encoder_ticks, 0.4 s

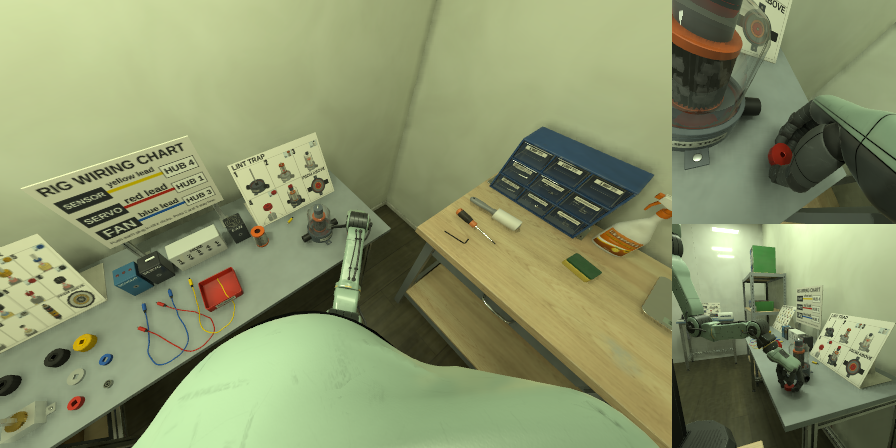R joints 29 19 80 2 -62 -2, 641 -287 21, 0 0 -100, 89 -46 0, 30, tips 19 29 148, 30 79 150, 8 78 149, -13 52 67. Torso joints 745. Camera 100 -24 867, 57 -20 -80, -33 -94 0
2382,2259,2960,2067,1344,2020,30,19,29,148,30,79,150,8,78,149,-13,52,67,745

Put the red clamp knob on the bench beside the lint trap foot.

2384,2259,2959,2072,1345,2012,31,19,28,148,30,80,150,8,79,149,-13,52,67,745
